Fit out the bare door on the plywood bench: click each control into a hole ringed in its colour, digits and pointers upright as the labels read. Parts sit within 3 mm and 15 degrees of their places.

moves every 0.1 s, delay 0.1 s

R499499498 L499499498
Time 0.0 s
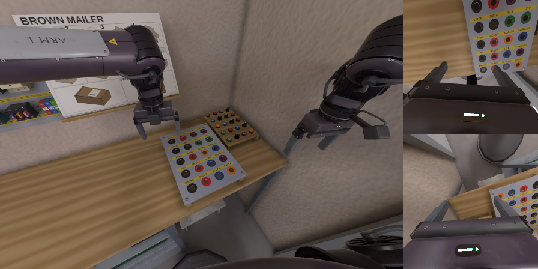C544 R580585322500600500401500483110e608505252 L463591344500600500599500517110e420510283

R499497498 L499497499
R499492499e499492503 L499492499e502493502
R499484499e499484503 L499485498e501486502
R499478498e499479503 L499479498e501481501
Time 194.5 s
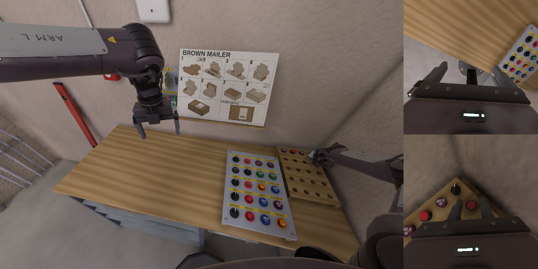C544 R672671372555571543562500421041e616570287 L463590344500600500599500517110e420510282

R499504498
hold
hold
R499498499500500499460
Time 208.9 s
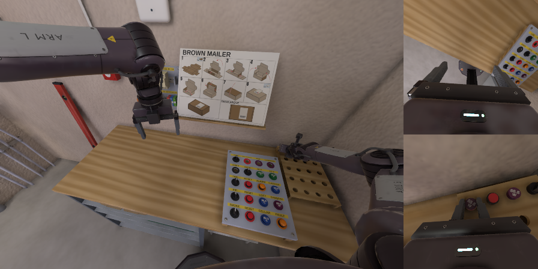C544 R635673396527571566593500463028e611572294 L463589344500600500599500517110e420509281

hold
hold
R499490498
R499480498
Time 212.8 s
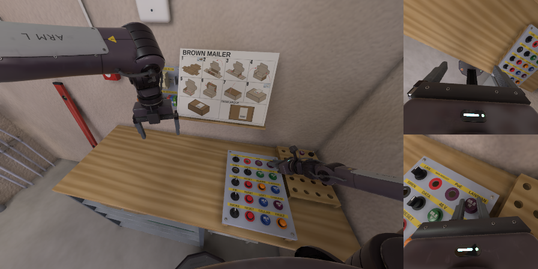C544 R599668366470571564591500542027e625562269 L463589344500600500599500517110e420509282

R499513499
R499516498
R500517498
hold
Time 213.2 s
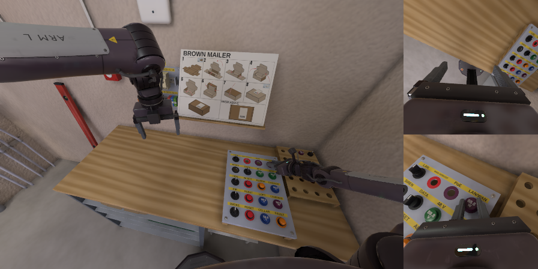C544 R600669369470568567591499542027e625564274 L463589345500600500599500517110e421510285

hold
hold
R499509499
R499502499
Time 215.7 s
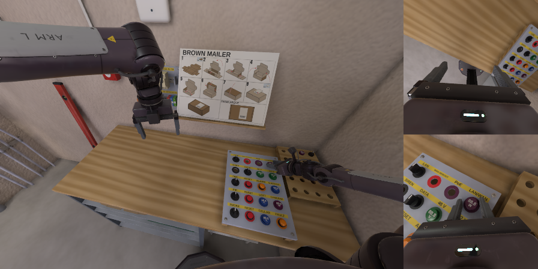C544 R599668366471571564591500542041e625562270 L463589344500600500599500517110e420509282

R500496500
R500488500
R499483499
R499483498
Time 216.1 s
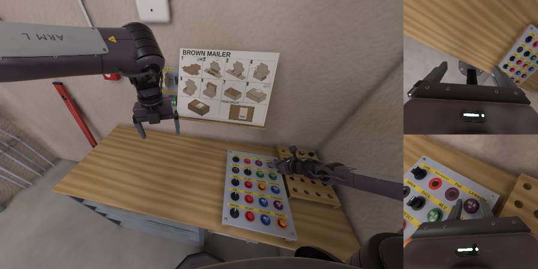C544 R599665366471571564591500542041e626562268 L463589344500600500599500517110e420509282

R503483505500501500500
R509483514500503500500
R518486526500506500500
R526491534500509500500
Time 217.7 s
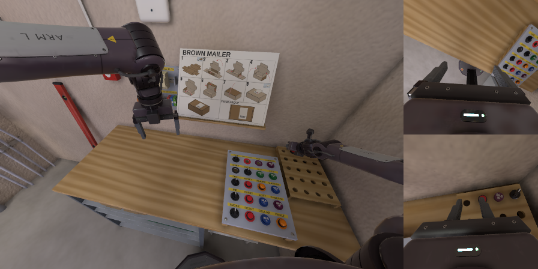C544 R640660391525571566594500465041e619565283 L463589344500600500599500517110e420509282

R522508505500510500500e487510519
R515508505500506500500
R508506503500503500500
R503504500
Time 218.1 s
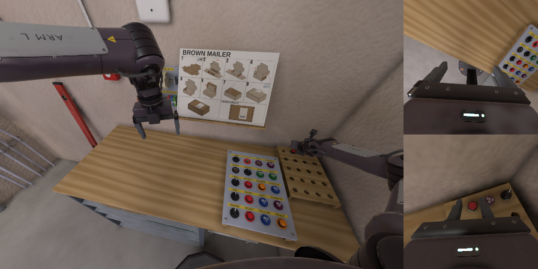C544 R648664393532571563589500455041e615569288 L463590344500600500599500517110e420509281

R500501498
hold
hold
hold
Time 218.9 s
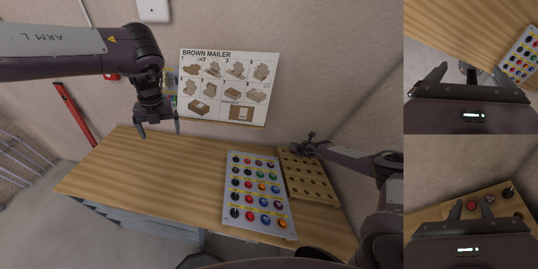C544 R648669394532571563589500455041e613571290 L463589344500600500599500517110e420509282

R499509498
R498504498
hold
R499499498
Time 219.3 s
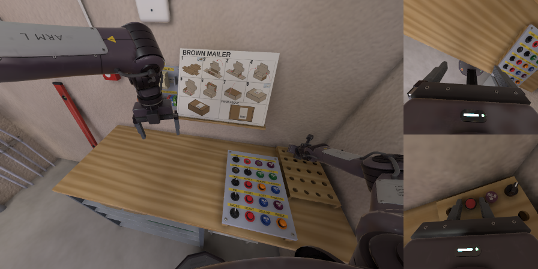C544 R648673393532571563589500455041e611575292 L463589344500600500599500517110e420509281

R499498498500500499460
hold
R499498499
hold
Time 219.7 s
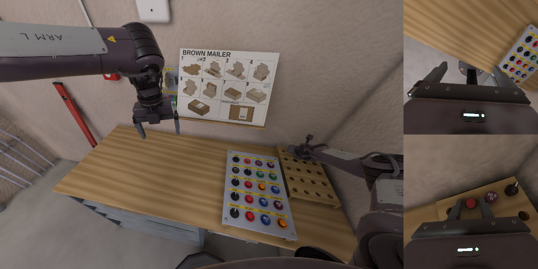C544 R648673393532571563589500455041e611575292 L463589344500600500599500517110e420509281

hold
hold
hold
hold
R499490498
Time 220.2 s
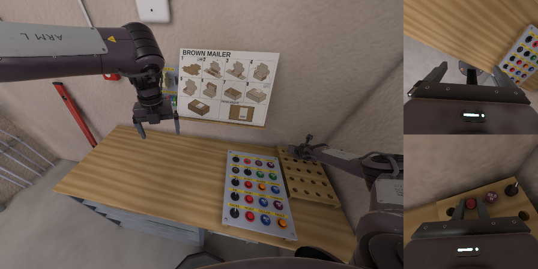C544 R648673393532571563589500455028e611575292 L463589344500600500599500517110e420509281

R499480498
R499470498
R497466498
R487471496
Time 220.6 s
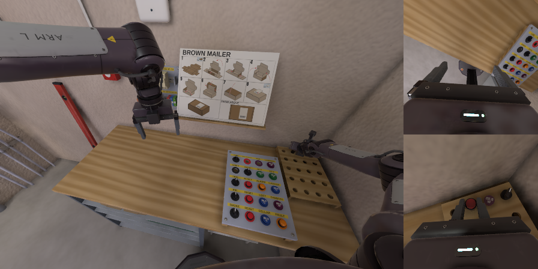C544 R648662393532571563589500455028e616568287 L463589344500600500599500517110e420509281

R475479493
R464486490500498500500
R456489488500497500500
R453492486500497500500
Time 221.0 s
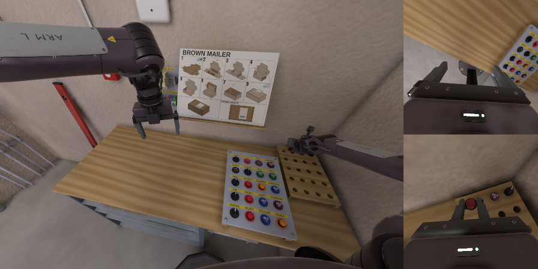C544 R633655389531571564590499457028e620564281 L463589344500600500599500517110e420509282

R452493487500497500500
R452495487500497500500
R451497487500497500500
R452498486500496501500e497498506
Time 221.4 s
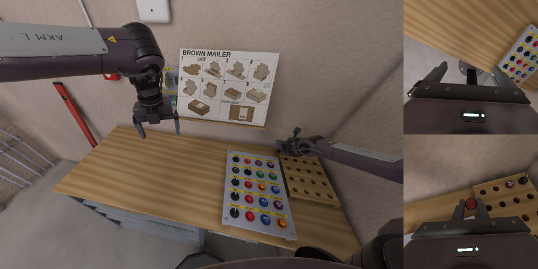C544 R612653384528571565592499461028e621563279 L463589344500600500599500517110e420509282

R452498487500496501500
R452499487500496500500
R451502486500496500500
R452504487501497500500
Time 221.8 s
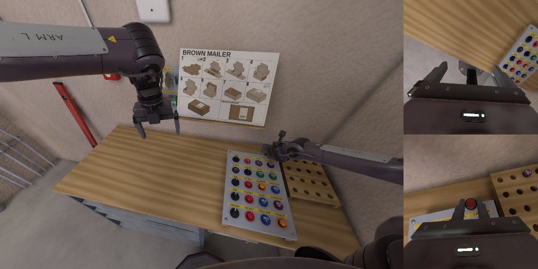C544 R591653379523571567594500467028e620563282 L463589344500600500599500517110e420509282

R454508487500497500500
R459506488
R466502490500499500500
R475502493500499500500e489503515
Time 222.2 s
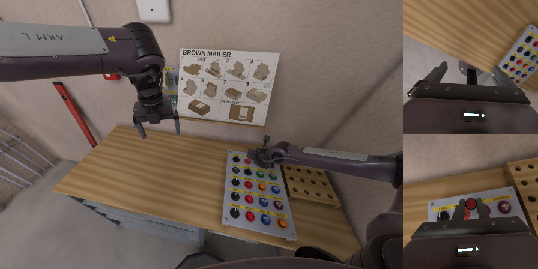C544 R575656375522571567595500470028e617565287 L463589344500600500599500517110e420509282

R483505495500499500500
R491504497
R496503497
R499501498
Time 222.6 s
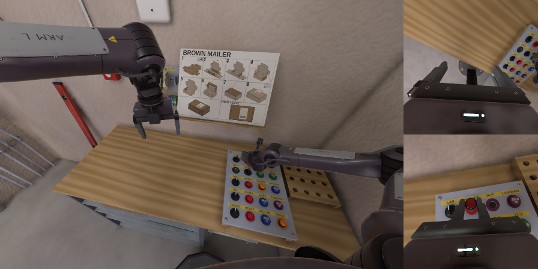C544 R568658373521571567596500471028e614567292 L463589344500600500599500517110e420509282

hold
hold
hold
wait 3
R499503499
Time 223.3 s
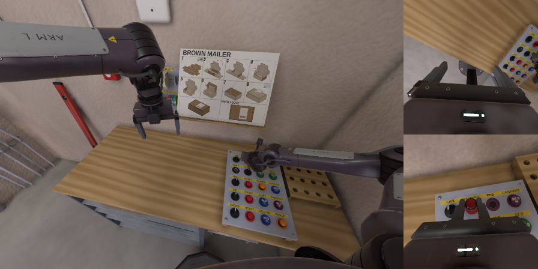C544 R568659373521571567596500471028e614567292 L463589344500600500599500517110e420509282

R499507499
R499509499
R499510499
R499511499
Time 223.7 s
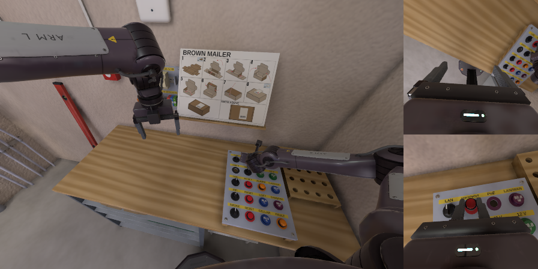C544 R568663373521571567596500471028e612568293 L463589344500600500599500517110e420509282

R499513499
R499514498
R499514498
R499513499
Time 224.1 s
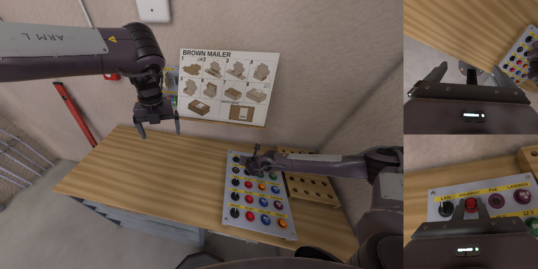C544 R568668373521571568596500470028e611570294 L463589344500600500599500517110e420509282

R500516498
R500517498
R500517499
hold
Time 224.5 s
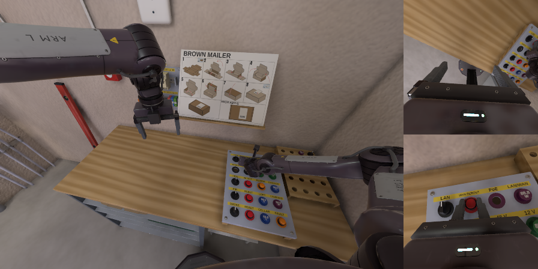C544 R569669376522568570595500470028e610572298 L463590345500600500599500517110e421510285

hold
R500509499
R500502499
R499499499
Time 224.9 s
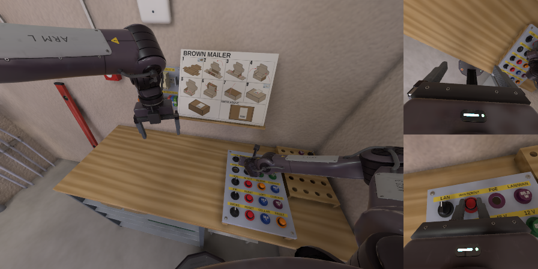C544 R569668374521570568595500470028e611571296 L463590345500600500599500517110e421510283

R499496499
hold
hold
hold
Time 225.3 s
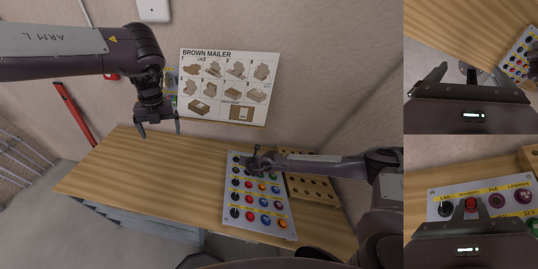C544 R568668373521571567596500470028e611571294 L463589344500600500599500517110e420509281

hold
R499498498
hold
R499498498500500500500
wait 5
R499499498500500500513
hold
hold
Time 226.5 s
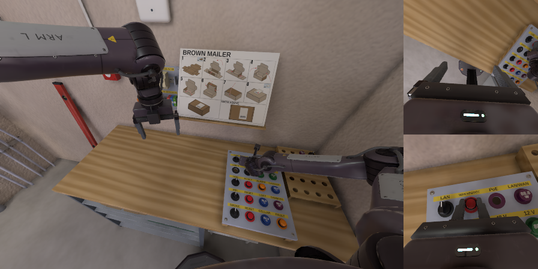C544 R568669373521571567596500470028e611571294 L463589344500600500599500517110e420509281

hold
R500499499
R500495499
R500488499501500499500
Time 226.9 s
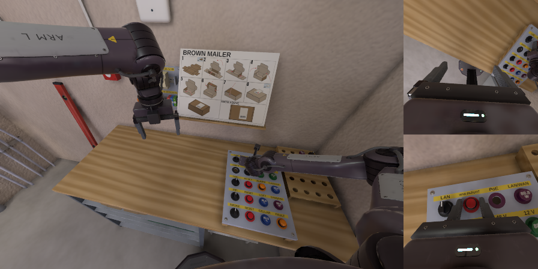C544 R568668373521571567596500470041e611571294 L463589344500600500599500517110e420509282

R499482499
R499479499
R507480501
R518485502500501500500
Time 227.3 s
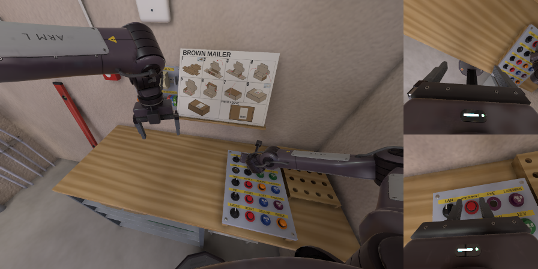C544 R570660373521571568596500471041e614568291 L463589344500600500599500517110e420509282

R531489505500502500500
R542491507500502500500
R548494508500503500500
R548496508500504500500
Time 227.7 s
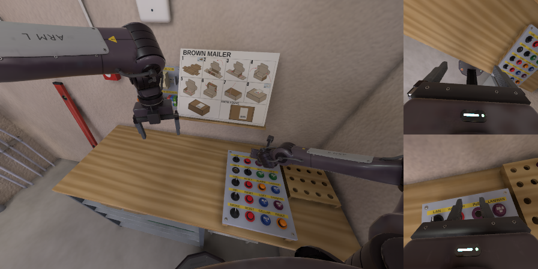C544 R587656377524571567594500467041e619565283 L463589344500600500599500517110e420509282

R547497508500504500500
R548499508500505500500
R548500508501505500500
R548500508501505500500
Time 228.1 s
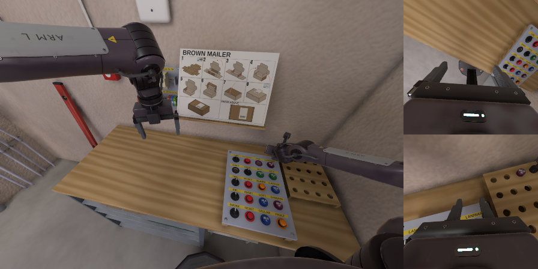C544 R609656381528571565592500460041e622564279 L463589344500600500599500517110e420509282

R549500508500505500500e499498503
R549501508500505500500
R547502508500505500500
R547504507500504500500
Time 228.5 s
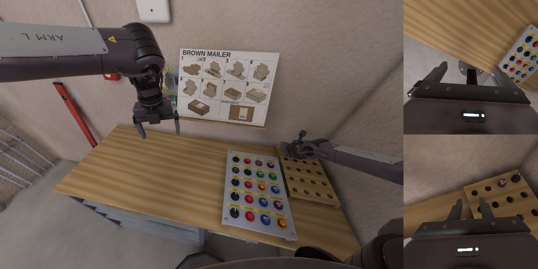C544 R631658385533571562589500453041e621563279 L463589344500600500599500517110e420509282

R547504508501504499500
R547506507500504499500
R543506507500503500500
R537507506500503500500
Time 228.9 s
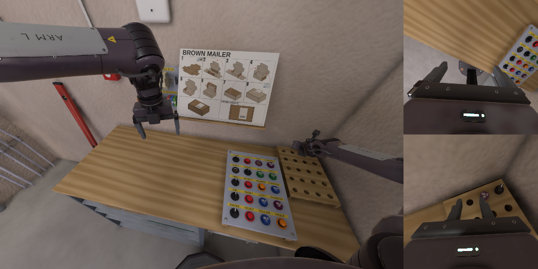C544 R651661389536571561586500449041e618567284 L463589344500600500599500517110e420509282

R527507503
R518506502
R510504500
R504503499
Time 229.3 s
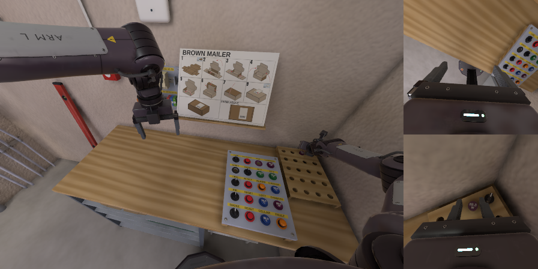C544 R661664390537571560585500448041e614571289 L463590344500600500599500517110e419509281

R501500499501501500500
hold
R499499498
hold
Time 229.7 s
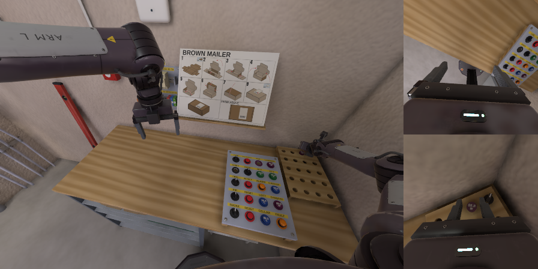C544 R661665391537571560585500447041e614572289 L463589344500600500599500517110e420509281

hold
R498502498
R498509498
R498513498
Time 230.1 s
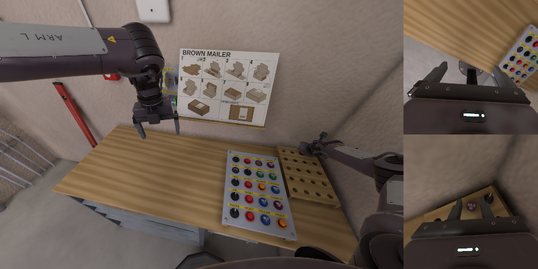C544 R661667391537571560585501447041e613574290 L463589344500600500599500517110e420509282

R499513498
R499510498
R498506498
R499502498
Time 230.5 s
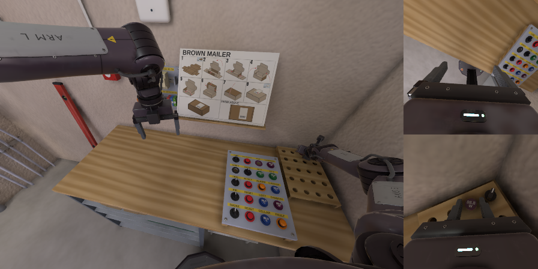C544 R661672390537571560585500447041e611577292 L463590344500600500599500517110e420509281

hold
hold
R498498499500500499460
hold
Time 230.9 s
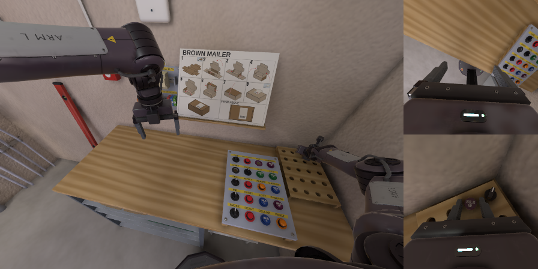C544 R661673390538571560585500447041e610578292 L463589344500600500599500517110e420509282

R498498498500500500500
hold
hold
hold
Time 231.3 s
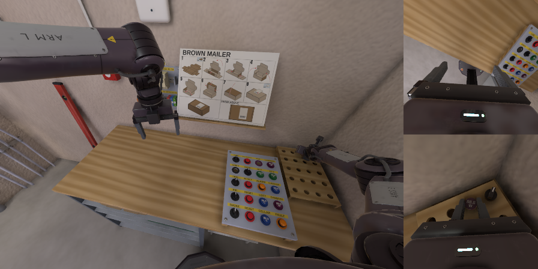C544 R661673390538571560585500447028e610578292 L463589344500600500599500517110e420509282

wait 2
R499489498
R499479498
R499470498e510480495
R497466497
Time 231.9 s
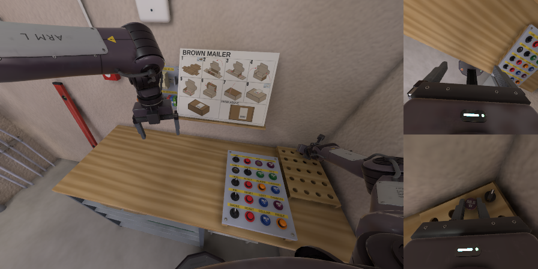C544 R661668390538571560585500447027e614572289 L463590344500600500599500517110e420509281

R486470494500498500500
R472479491500496500500
R460485489500493500500
R452489486500491500500
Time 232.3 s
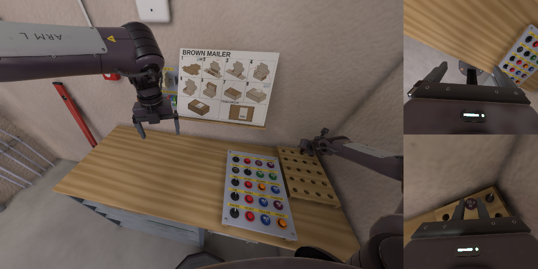C544 R655657389536570561586500449027e619565283 L463589344500600500599500517110e420509281

R447492485500489500500
R446494485500487500500
R446496485500486500500
R446497484500486500500
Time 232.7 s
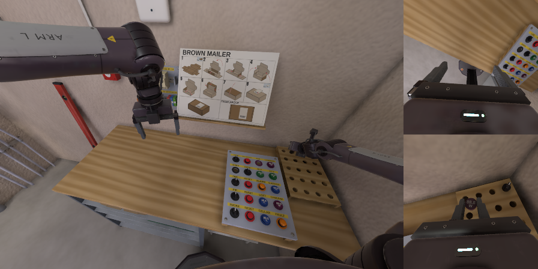C544 R630653382524570567594499467027e625561271 L463589344500600500599500517110e420509282

R447499485500486501500
R446500485500486501500
R446502485500487500500
R447503485500488500500
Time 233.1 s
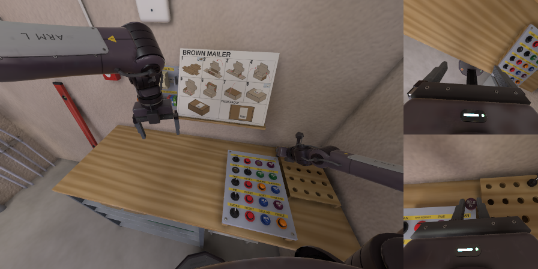C544 R609653377511571570599500485027e626561268 L463589344500600500599500517110e420509282

R453504486500490500500
R461506488500493500500
R472507491500496500500e497501513
R482507494500498500500
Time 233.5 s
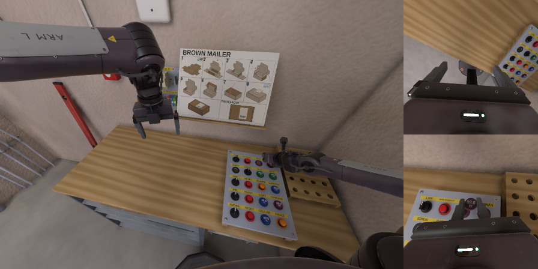C544 R589656371501571571600500500027e625562270 L463589344500600500599500517110e420509282

R490504498
R496504497500499500500
R499501498
hold
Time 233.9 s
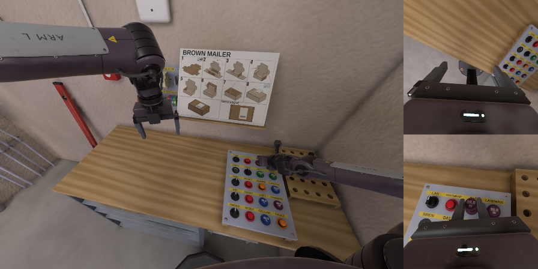C544 R584658370499571571600500502027e624562273 L463589344500600500599500517110e420509282

hold
hold
hold
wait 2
R499503498
